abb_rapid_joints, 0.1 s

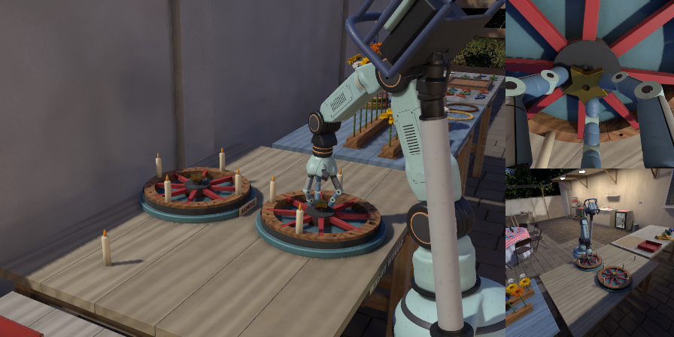R joints 28 5 116 7 49 -30, 342 -179 88, 1 0 -100, 100 -3 1, 36, tips 0 -36 145, 16 11 145, -17 14 145. Torso joints 158. Base. Camera -209 1285 753, 44 -83 -34, -88 -48 1
MoveAbsJ [27.8,4.6,116.1,7.1,49.3,-30.3], vmax, fine, tool0;
g_MoveTo 35.6;
Set_thumb [0.0,-35.9,145.3];
Set_index [16.4,10.6,145.5];
Set_middle [-17.2,13.8,145.3];
Set_torso [158.1];
Set_base [0.0,0.0,0.0];

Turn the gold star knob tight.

MoveAbsJ [28.0,4.2,116.7,7.1,49.1,-14.0], vmax, fine, tool0;
g_MoveTo 14.0;
Set_thumb [0.0,-29.2,143.8];
Set_index [3.5,1.7,138.4];
Set_middle [-3.9,2.8,138.1];
Set_base [-0.1,0.0,0.0];
